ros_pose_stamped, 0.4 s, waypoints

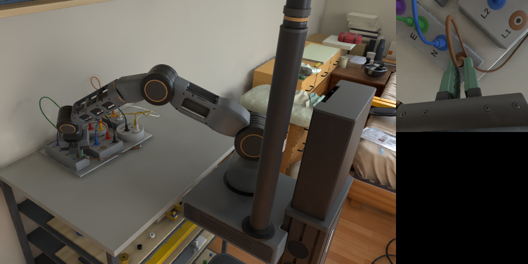R 645 209 75, 31 -27 -91, -66 -75 -1, 10. Base. Camera -283 806 772, 48 -72 -50, -82 -58 4
pose: {position: {x: 0.6448, y: 0.2088, z: 0.0752}, orientation: {x: 0.914, y: -0.347, z: 0.198, w: 0.070}}
gripper: {position: 0.0101}
base: {forward: 0.0000, left: 0.0000, turn_left: 0.000}

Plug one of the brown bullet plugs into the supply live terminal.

pose: {position: {x: 0.6415, y: 0.2085, z: 0.0589}, orientation: {x: 0.916, y: -0.347, z: 0.189, w: 0.070}}
gripper: {position: 0.0001}
